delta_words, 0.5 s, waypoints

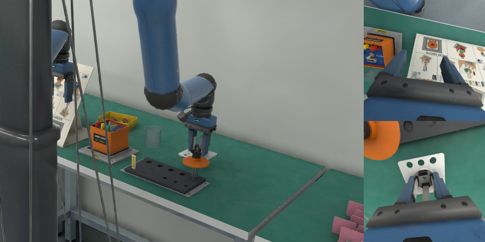R 106 698 1667, 0 100 0, -82 0 57, 41. L -381 585 1786, 0 100 0, -82 0 57, 79. Base. Camera 765, 2 34 94, 100 -7 0

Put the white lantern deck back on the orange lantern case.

R left 82 up 57 away 20 tipaway 0 close 13 L right 0 B500500500
